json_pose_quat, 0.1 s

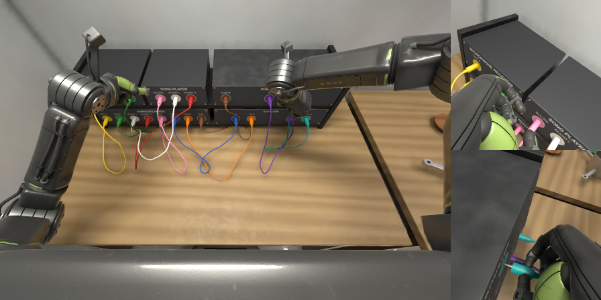R 558 -210 161, 40 13 -91, -4 -99 -16, 2, tips 18 34 106, 19 55 108, 6 46 62, -11 43 55, -22 42 51. L 525 238 268, 54 -52 -66, -56 -81 18, 15, tips 17 -26 107, 17 -68 108, 6 -44 74, -10 -40 66, -21 -39 59. Base. Head 0 58. Camera 90 0 640, 52 0 -85, 0 -100 0
{"right": {"position": [0.558, -0.210, 0.161], "rotation": [0.075, -0.976, 0.037, -0.203], "gripper": 0.002, "thumb": [0.018, 0.034, 0.106], "index": [0.019, 0.055, 0.108], "middle": [0.006, 0.046, 0.062], "ring": [-0.011, 0.043, 0.055], "little": [-0.022, 0.042, 0.051]}, "left": {"position": [0.525, 0.238, 0.268], "rotation": [0.198, 0.879, -0.239, 0.363], "gripper": 0.015, "thumb": [0.017, -0.026, 0.107], "index": [0.017, -0.068, 0.108], "middle": [0.006, -0.044, 0.074], "ring": [-0.010, -0.040, 0.066], "little": [-0.021, -0.039, 0.059]}, "base": [0.000, 0.000, 0.000], "head": [0.002, 1.017]}

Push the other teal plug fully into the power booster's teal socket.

{"right": {"position": [0.569, -0.209, 0.161], "rotation": [0.075, -0.972, 0.039, -0.219], "gripper": 0.000, "thumb": [0.020, 0.055, 0.093], "index": [0.025, 0.031, 0.089], "little": [-0.022, 0.041, 0.051]}, "left": {"thumb": [0.017, -0.025, 0.107]}}
